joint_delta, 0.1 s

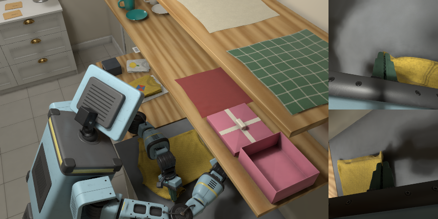R joints 103 33 -76 67 95 -52 25, 708 -164 43, 37 53 -76, 11 -84 -53, 2. L joints 106 -11 -84 79 76 -71 -67, 413 -237 59, -1 -42 -91, -41 83 -38, 2. Torso joints 366. Base. Camera 76 -947 1449, 28 65 -71, 91 -41 -2

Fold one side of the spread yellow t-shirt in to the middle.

R519498482518465494548498 L520513516520519479468501 B500500500
